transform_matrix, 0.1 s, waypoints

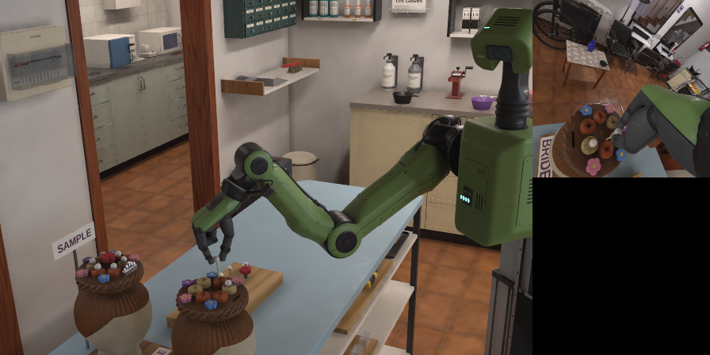R 653 -168 1128, -3 -4 -100, 100 2 -3, 3, tips 16 32 124, 16 55 126, 7 44 63, -10 42 56. Base. Camera 979 1012 1734, -33 -88 -33, -93 36 -3
matrix: -0.024 0.999 -0.033 0.653 0.999 0.023 -0.042 -0.168 -0.042 -0.034 -0.999 1.128; gripper: 0.003; thumb: 0.016 0.032 0.124; index: 0.016 0.055 0.126; middle: 0.007 0.044 0.063; ring: -0.010 0.042 0.056
base: 0.000 0.000 0.000

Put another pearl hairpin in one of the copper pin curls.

matrix: 0.058 0.998 0.001 0.644 0.998 -0.058 -0.021 -0.185 -0.021 0.002 -1.000 1.117; gripper: 0.001; thumb: 0.017 0.043 0.121; index: 0.018 0.044 0.121
